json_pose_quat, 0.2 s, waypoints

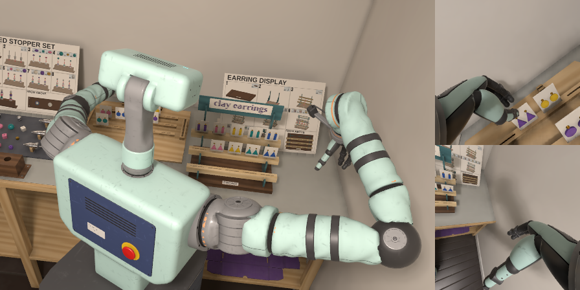R 358 -350 423, -23 13 -96, 84 -48 -26, 81, tips 13 -10 103, 18 89 104, 3 90 105. L 661 496 97, 20 -13 -97, -88 -46 -12, 14, tips 13 -26 104, 18 -52 105, 3 -53 106. Base. Camera -461 -389 1089, 69 30 -65, 49 -87 11
{"right": {"position": [0.358, -0.350, 0.423], "rotation": [0.116, -0.857, -0.498, 0.066], "gripper": 0.081, "thumb": [0.013, -0.010, 0.103], "index": [0.018, 0.089, 0.104], "middle": [0.003, 0.090, 0.105]}, "left": {"position": [0.661, 0.496, 0.097], "rotation": [0.003, 0.846, -0.520, 0.120], "gripper": 0.014, "thumb": [0.013, -0.026, 0.104], "index": [0.018, -0.052, 0.105], "middle": [0.003, -0.053, 0.106]}, "base": [0.000, 0.000, 0.000]}

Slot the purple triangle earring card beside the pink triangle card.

{"right": {"position": [0.358, -0.350, 0.422]}, "left": {"position": [0.663, 0.497, 0.083], "rotation": [0.009, 0.844, -0.523, 0.117], "thumb": [0.012, -0.026, 0.104]}}
